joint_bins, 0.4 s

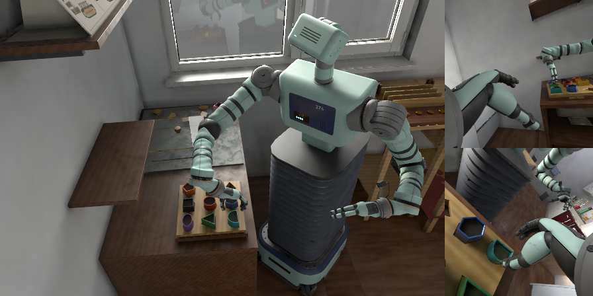R joints 67 30 -46 72 135 -117 -47, 493 -66 115, 0 0 -100, -70 71 0, 54, tips 13 6 105, 20 72 105, 5 73 106. L joints -25 19 24 135 117 -67 -8, 309 249 163, 27 -74 -62, -84 14 -53, 81, tips 13 10 103, 18 -89 104, 3 -90 105. Torso joints 204. Base. Camera 1035 449 1005, -55 -55 -63, -68 74 -6

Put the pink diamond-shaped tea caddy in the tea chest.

132 132 127 132 135 126 134 169 128 128 128 128 128 128 128 128 128 128 128 128 128 128 128 128 255 128 128 128 128 128 128 128 128 128 128 128 128 128
